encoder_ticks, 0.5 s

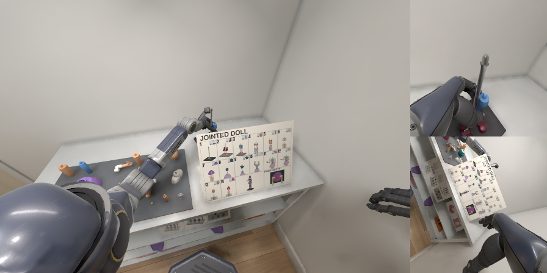R joints 91 65 -45 114 98 -101 -49, 358 -363 253, 30 -17 -94, 51 86 0, 96, tips 15 -12 123, 21 106 124, 4 106 125, -13 107 122, -28 104 102. L joints 36 48 -49 72 32 -49 62, 707 209 105, 40 -58 -71, -83 -56 -1, 19, tips 16 -28 124, 25 -62 125, 7 -61 125, -10 -43 56, -22 -42 51. Torso joints 481. Base. Camera 111 29 608, 69 27 -68, 36 -93 0
3085,2792,1539,3342,3160,903,1488,96,15,-12,123,21,106,124,4,106,125,-13,107,122,-28,104,102,2452,2589,1495,2865,2407,1496,2753,19,16,-28,124,25,-62,125,7,-61,125,-10,-43,56,-22,-42,51,481,0,0,2048

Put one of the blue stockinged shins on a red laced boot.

3084,2793,1539,3341,3161,903,1489,96,15,-12,123,21,106,124,4,106,125,-13,107,122,-28,104,102,2458,2593,1481,2860,2411,1504,2759,4,18,-42,120,22,-53,123,6,-54,122,-11,-44,56,-21,-42,51,481,0,0,2048
